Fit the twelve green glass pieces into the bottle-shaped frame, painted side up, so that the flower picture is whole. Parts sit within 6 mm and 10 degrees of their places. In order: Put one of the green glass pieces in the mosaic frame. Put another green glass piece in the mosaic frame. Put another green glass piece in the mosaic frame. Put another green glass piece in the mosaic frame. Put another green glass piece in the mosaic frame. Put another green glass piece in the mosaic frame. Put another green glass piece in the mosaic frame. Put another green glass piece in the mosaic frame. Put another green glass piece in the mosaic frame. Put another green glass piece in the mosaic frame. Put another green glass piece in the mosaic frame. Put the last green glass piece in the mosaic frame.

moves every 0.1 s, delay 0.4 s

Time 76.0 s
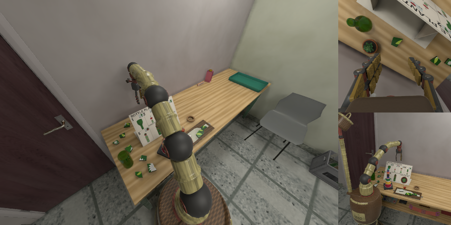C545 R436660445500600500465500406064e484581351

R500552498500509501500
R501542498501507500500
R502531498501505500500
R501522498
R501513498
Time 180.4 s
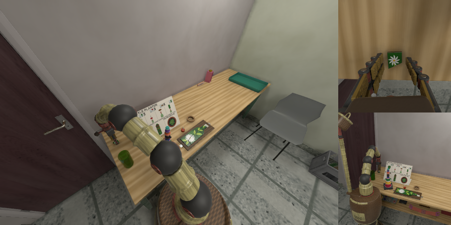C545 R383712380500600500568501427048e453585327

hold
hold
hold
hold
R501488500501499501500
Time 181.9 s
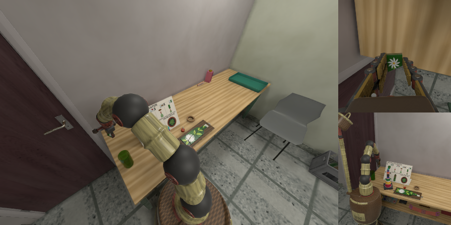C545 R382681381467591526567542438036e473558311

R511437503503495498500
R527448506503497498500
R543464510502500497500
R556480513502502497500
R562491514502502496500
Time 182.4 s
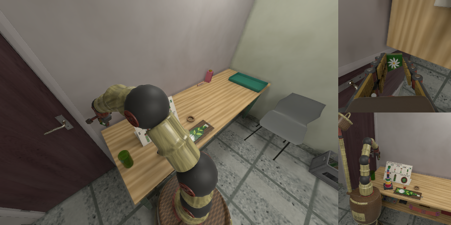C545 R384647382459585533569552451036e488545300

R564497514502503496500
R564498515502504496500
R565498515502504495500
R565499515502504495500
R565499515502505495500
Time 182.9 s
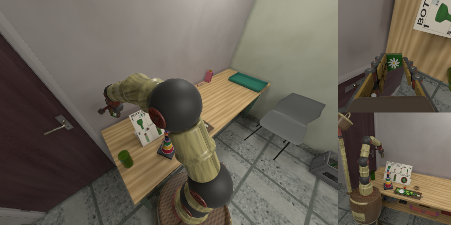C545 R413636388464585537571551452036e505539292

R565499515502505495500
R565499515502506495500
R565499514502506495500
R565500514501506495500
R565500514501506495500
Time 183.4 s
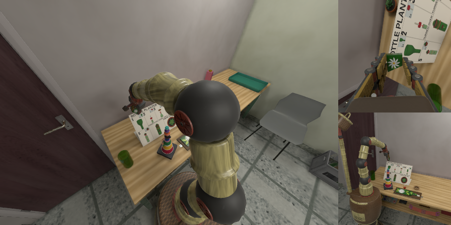C545 R447636396473586543571548448036e516536285

R565501515501507495500
R565501515501507494500
R565502514501507494500
R565502514501507495500
R565503514501507495500
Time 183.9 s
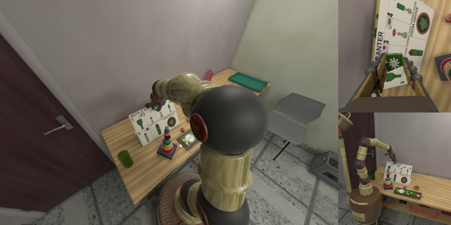C545 R478636403483586547569545443036e521535281

R565504514501507495500
R564506514501507495500
R564506514500507494500
R564508514500506494500
R564509513500506495500
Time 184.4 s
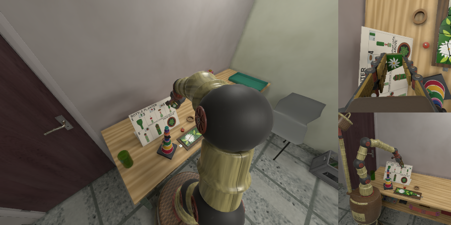C545 R516638412497587550565540435036e524536283

R564512513500506496500
R563514513500505495500
R561518512499504495500
R559522511499504495500
R555530511500504496500
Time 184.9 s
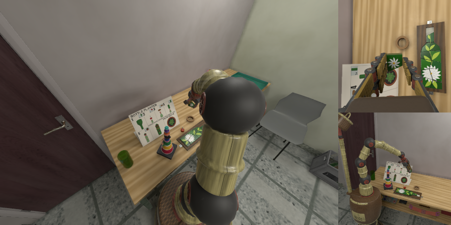C545 R550643419508587549560535428036e528538293

R550538510499503496500
R541546507496501497500
R530553504492499499500
R518559501485498503500
R509560499478497507500
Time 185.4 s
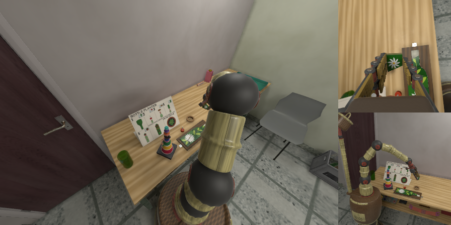C545 R580658426517587546558529424036e538545310

R503558498476496509500
R501553497479496508500
R499544496485497506500
R499535496492498504500
R499525497497498502500
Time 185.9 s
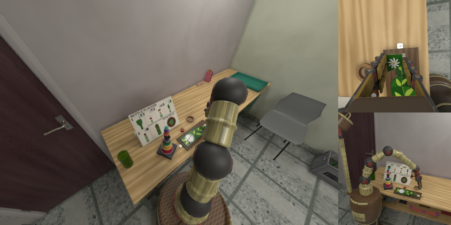C545 R589689427508598517560509421036e551563336

R499516497499499501500
R500507499
R500501499
Re503500507
hold
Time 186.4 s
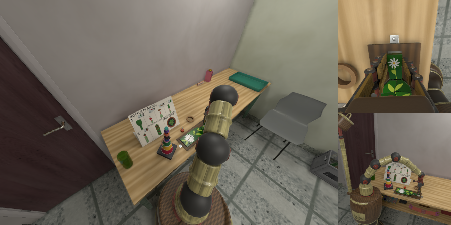C545 R589708426500600501563500423036e556577348

hold
R500499499
R500500500
R500501499
R500502499
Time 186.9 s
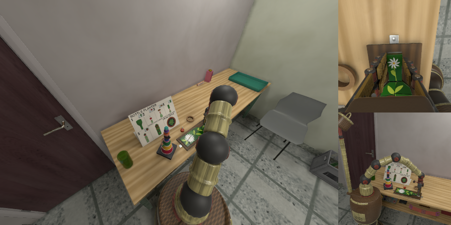C545 R589709426500600501563500423036e557577349

R500503498
R499503497
R499502497
R500502498
R500502499
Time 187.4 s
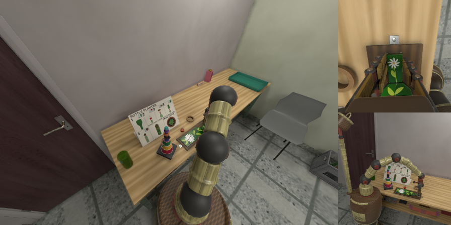C545 R589711426500600501563500423036e557578349

R500501499
R500500499
hold
R500498499500500500500
hold
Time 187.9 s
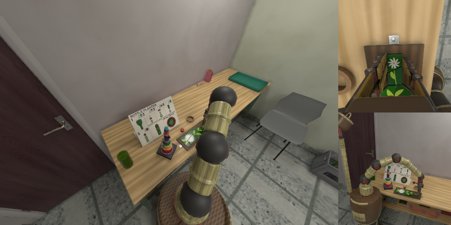C545 R589713426500600501563500422036e557579350

R500498499500500500510
R500498499500500500508
hold
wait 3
R499497498
R499490498
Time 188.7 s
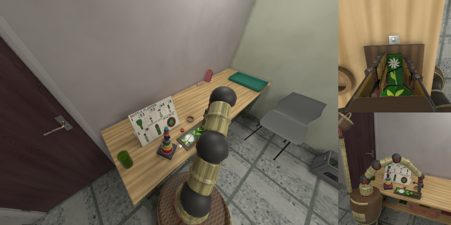C545 R589713426500600500563500422037e557579350

R500480498500499500540
R498466497502497499540
R495456493503494497540
R487456482505487494540
R480463473507481492540
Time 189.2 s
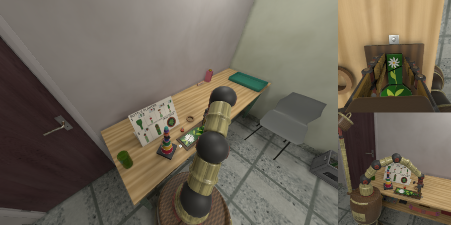C545 R589711426500600500563500423044e557577349

R475470468508477491540
R474475468509475490540
R474480467509474489500
R474482466509475489500
R473482465509476490500
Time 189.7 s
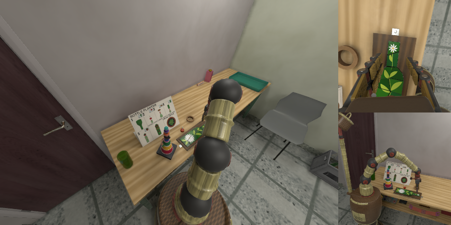C545 R582691418509599511579500439064e545557330

R472482464508478492500
R474483467506484494500
R477486472503490496500
R483490479501495498500
R489493486500498500500
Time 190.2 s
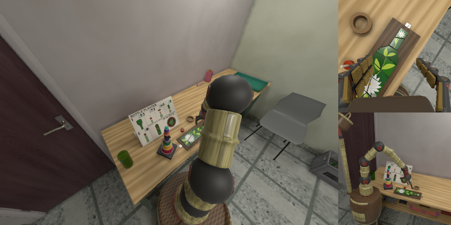C545 R568681400518592536597488481100e533543302

R495496493
R499498498500500500500
hold
R500498499
hold
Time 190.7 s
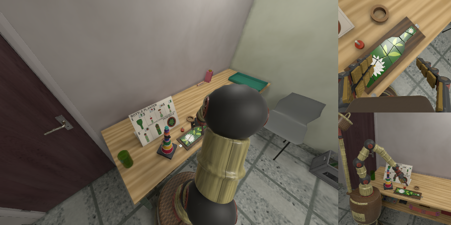C545 R558675389518589543598483495100e529540289

hold
hold
hold
hold
hold
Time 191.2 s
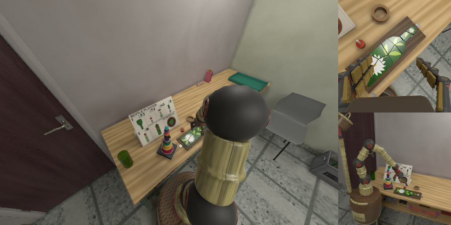C545 R558675389518589543598482495100e528540289

hold
hold
hold
hold
hold
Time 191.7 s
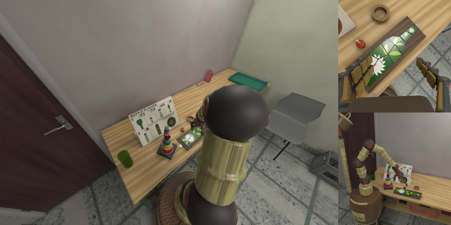C545 R558675389518589543598483495100e528540289

done
